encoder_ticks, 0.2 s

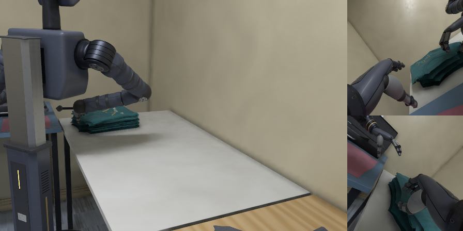R joints 57 11 -118 113 -26 -74 98, 359 134 86, 42 32 -85, 66 54 53, 34, tips 15 23 124, 21 72 125, 4 72 125, -12 72 121, -28 74 109. L joints -16 33 27 92 117 -68 -86, 431 370 128, 49 -52 -71, -49 51 -71, 96, tips 15 12 123, 21 -105 124, 4 -106 126, -13 -107 121, -28 -104 102. Torso joints 772. Base. Camera -1016 -1005 603, 89 37 -27, 40 -92 5
2694,2172,703,3333,1748,1211,3163,34,15,23,124,21,72,125,4,72,125,-12,72,121,-28,74,109,1867,2418,2354,3090,3379,1269,1069,96,15,12,123,21,-105,124,4,-106,126,-13,-107,121,-28,-104,102,772,0,0,2048

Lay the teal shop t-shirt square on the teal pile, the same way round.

2721,2169,744,3352,1878,1230,3069,34,15,23,125,21,71,125,4,72,125,-12,72,121,-28,74,109,1868,2418,2353,3088,3379,1268,1067,96,15,12,123,21,-106,125,4,-106,126,-12,-107,121,-28,-104,102,773,0,0,2048
